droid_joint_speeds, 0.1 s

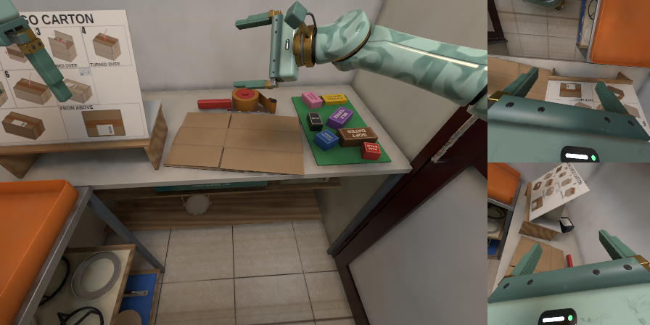R joints 101 25 -91 75 -40 31 -119, 634 53 320, 28 93 -25, 64 1 77, 110. L joints -4 138 14 102 164 -94 47, 433 372 337, 0 0 -100, 0 100 0, 110. Torso joints 298. Base. Head 5 49. Camera 161 7 511, 66 6 -75, 9 -100 0

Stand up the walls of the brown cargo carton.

[-0.56, -0.05, 0.15, -0.25, 0.86, -1.39, 0.81, 0.00, -0.02, -0.01, 0.00, 0.02, -0.03, 0.03, 0.00, 0.00, 0.010, 0.000, 0.000, 0.00, 0.00, 0.00]
